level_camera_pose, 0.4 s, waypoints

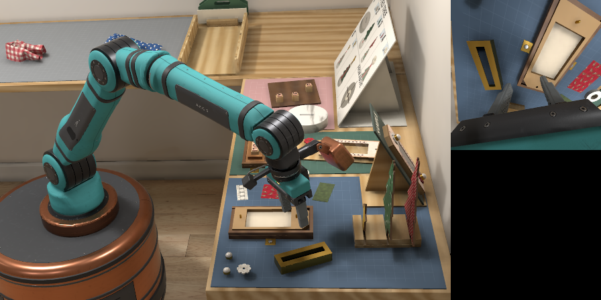R 74 992 1297, 13 99 8, -49 -1 87, 58. Camera 1862, -4 53 85, 100 8 0
R518748574513599508451499587058

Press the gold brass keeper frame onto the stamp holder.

R522751554516599506468500595058
